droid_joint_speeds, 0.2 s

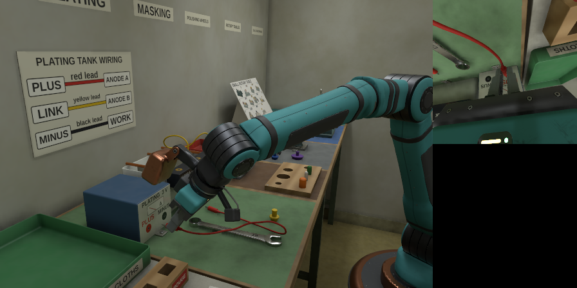R joints -58 24 77 -32 61 67, 633 711 57, 57 3 -82, -4 100 0, 10. Camera 263 1226 415, 44 -85 -27, -89 -46 0

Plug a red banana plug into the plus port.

[0.05, 0.06, -0.07, 0.01, -0.02, -0.05, 1.00]
